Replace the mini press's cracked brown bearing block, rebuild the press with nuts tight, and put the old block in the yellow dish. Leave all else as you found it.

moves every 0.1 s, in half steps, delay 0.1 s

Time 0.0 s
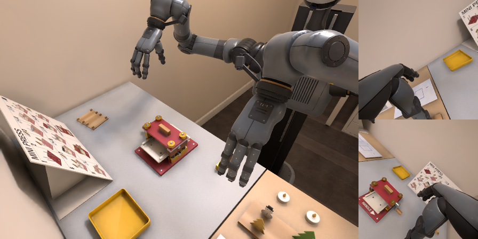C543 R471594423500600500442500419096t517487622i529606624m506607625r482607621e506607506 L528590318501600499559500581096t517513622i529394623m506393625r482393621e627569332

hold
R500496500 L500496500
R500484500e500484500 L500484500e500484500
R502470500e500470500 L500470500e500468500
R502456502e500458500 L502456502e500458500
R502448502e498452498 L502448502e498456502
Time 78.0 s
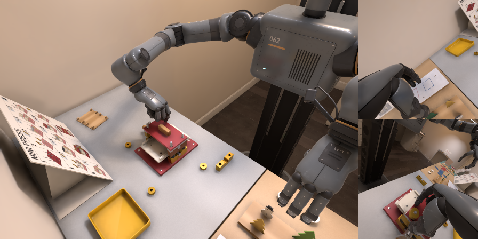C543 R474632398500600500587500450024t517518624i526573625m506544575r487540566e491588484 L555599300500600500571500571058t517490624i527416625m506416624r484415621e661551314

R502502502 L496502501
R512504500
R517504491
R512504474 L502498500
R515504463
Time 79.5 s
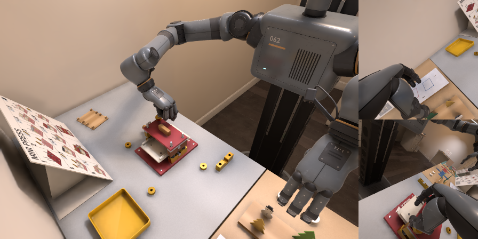C543 R479633400500600500586500450015t525527622i526573625m506544575r487540566e492587488 L555599300500600500571500570058t517490624i527416625m506416624r484415621e661551314

R480500463t494488502
R501500455t490494500 L499502496
R520498459i500499499
R529498465t494506499 L503504493
R536498483t497514499i500498499
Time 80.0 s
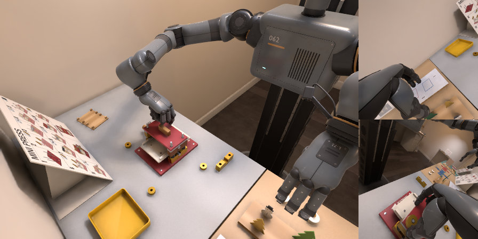C543 R480633394500600501587501450041t513502623i526574625m506544575r487540566e491590482 L554598301500600499571500570058t517490624i527416625m506416624r484415621e661551314

R533498503t501521500 L503504491
R524498527t507523500
R505498544t509519499 L505496505
R481502545t508510500i500500501 L498494510
R462504528t507501501 L491496507
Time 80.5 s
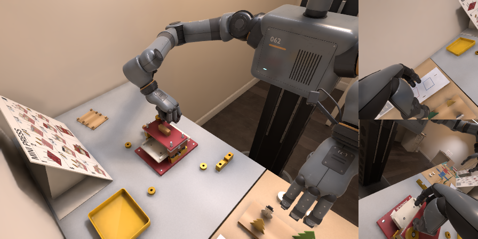C543 R483633398499600500587501451009t515533621i526573625m506544575r487540566e492587488 L556599300500600500571500571058t517490624i527416625m506416624r484415621e662551314

R454506503t505494502 L490500501
R462506477t502487503
R480504459t497484503 L499504494
R495500452t490483503
R511502454t483484502 L499504492
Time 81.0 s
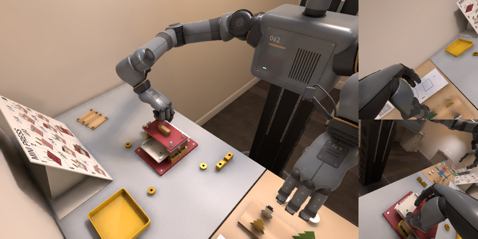C543 R478633397500600501586500449017t535525623i526573625m506544575r487540566e491589484 L555598301500600499571501570058t517490624i527416625m506416624r484415621e661551314

R519504463t478488501 L497506490
R523504478t475494500 L496506488
R518504497t474500500
R504502516t475502499
R484502527t480500499
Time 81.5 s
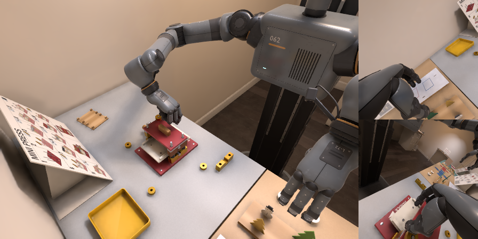C543 R485633395500600501586501449022t517519624i526573625m506544575r487540566e492589487 L556599299500600500571500571058t517490624i527416625m506416624r484415621e662551314

R466502531t488497499e502484514 L492502501
R455504521t492492499 L491500505
R448504504500500500500t493484500 L490500503
R445502494t492476502 L490502501
R445502496t492468504
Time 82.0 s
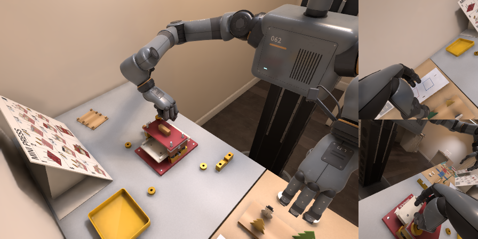C543 R480632398501600500587499450000t517543618i526573625m506544575r487540566e492588487 L556598300500600500571501571058t517490624i527416625m506416624r484415621e661552314

R451504499t490460505
R460510504t491453505
Rt490447504 L490500501
Rt489442503
R465510509t489442502
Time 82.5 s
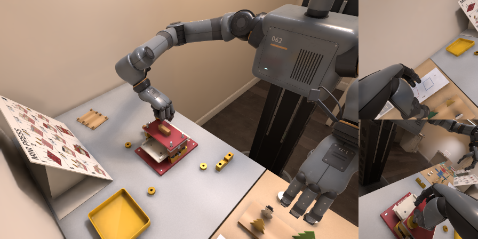C543 R478631397501600499587499450000t519543618i526573625m506544575r487540566e491588485 L556598300499600500571501571058t517490624i527416625m506416624r484415621e661552314

R467508509t490442502
R473502508
R477496508500500502500t490446500
R477488509t491449499
R469484511t492452498
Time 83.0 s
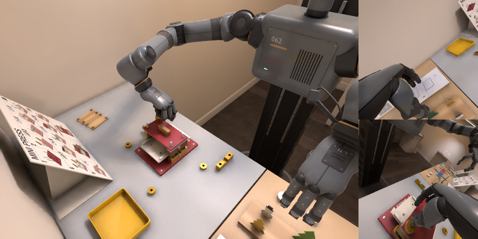C543 R480629396501600499587498450009t518532623i526573625m506544575r487540566e491587486 L555599299500600500571500571058t517490624i527416625m506416624r484415621e661552314

R462494514t493458498
R475504506t502505500
R490510498502500502500t505522503 L506500497
R501516494t504522502 L511500494
R503520495t503515500
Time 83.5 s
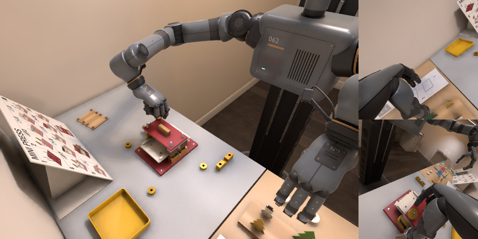C543 R473630398500600500586500449030t515511624i526573625m506544575r487540566e491588485 L555599300500600500571500570058t517490624i527416625m506416624r484415621e661551314

R500518500
Rt501504500 L496500503
R499502504 L496500503
Rt500501500
hold
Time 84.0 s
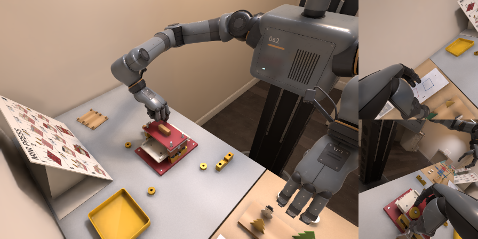C543 R474632398500600500586500450023t517519624i526573625m506544575r487540566e491588484 L555599300500600500571500570058t517490624i527416625m506416624r484415621e661551314

R500500502 L500500500
L496500501
R506502501
R514502498
R513500482
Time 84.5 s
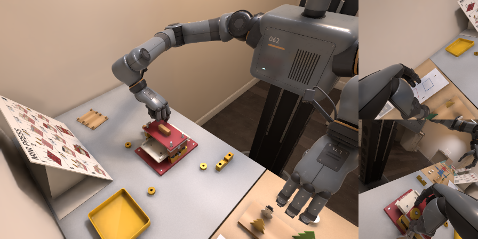C543 R475633398500600500586500449022t517520624i526572625m506544575r487540566e491588485 L554599300500600500571500571058t517490624i527416625m506416624r484415621e661552314

R511500466i500501500
R519500465
R533500475
R539500492t501506499 L504500499
R538500512t502507499
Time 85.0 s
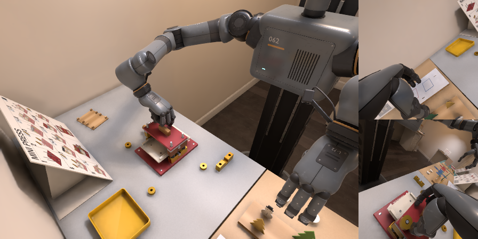C543 R481633391500600500586500450024t514518623i526572625m506544575r487540566e491590482 L554599300500600500571500571058t517490624i527416625m506416624r484415621e661552314

R525500531t504505500
R504500542e510476537 L499498504
R482502539t503498501
R467502525t501495501
R460502504t499492501
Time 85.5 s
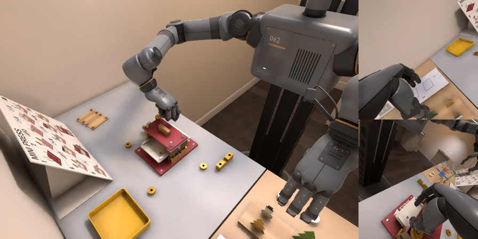C543 R481633400500600500586500450017t520525623i526573625m506544575r487540566e493586489 L555599300500600500571500571058t517490624i527416625m506416624r484415621e661551314

R462500488t497493501
R468498487t496496500
R477496493t496499500 L502500498
R486496500t498501500
Rt499502500
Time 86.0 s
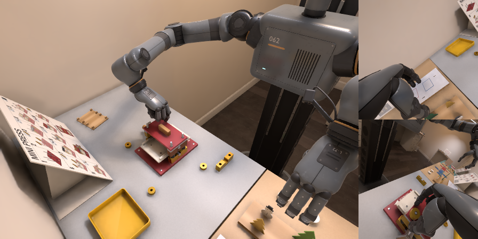C543 R473632398500600500586500450025t517517624i526573625m506544575r487540566e491588485 L554599300500600500571500571058t517490624i527416625m506416624r484415621e661551314

hold
hold
R500502502t501504500i500496500
R502504502t500506500i499494500
Rt500506500i499494500 L500500500
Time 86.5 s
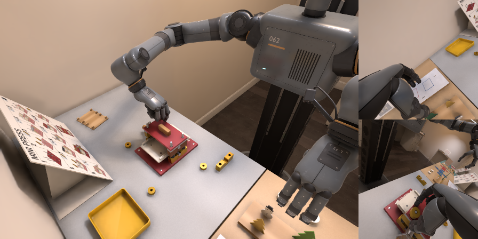C543 R473632398500600500586500450018t517522624i526570625m506544575r487540566e491588485 L554599300500600500571500571058t517490624i527416625m506416624r484415621e661551314

Rt500506500i499493500
Rt500505500i499493500
Rt500502500i499493500
Rt501503499i500497499
Rt501507498i500494497m500500499r500500499
